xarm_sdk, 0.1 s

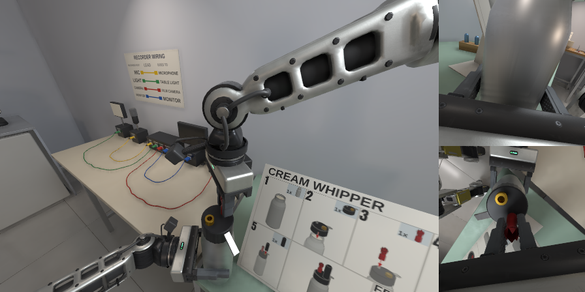R 342 -48 244, 0 0 -100, 98 22 0, 19. L 331 -48 80, -15 -99 1, -99 15 0, 78. Base. Camera 130 -11 499, 88 -11 -47, -12 -99 0
right.set_servo_cartesian([341.5, -48.2, 243.6, -180.0, 0.0, 102.5])
right.set_gripper_position(149)
left.set_servo_cartesian([331.2, -48.1, 79.6, -8.3, -89.6, 89.6])
left.set_gripper_position(600)
base.move(0.0, 0.0, 0.0)

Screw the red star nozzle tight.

right.set_servo_cartesian([341.5, -48.2, 243.6, -180.0, 0.0, 93.0])
right.set_gripper_position(257)
left.set_servo_cartesian([331.1, -48.1, 79.7, 1.2, -89.6, 80.2])
left.set_gripper_position(523)
base.move(-0.3, 0.0, 0.0)
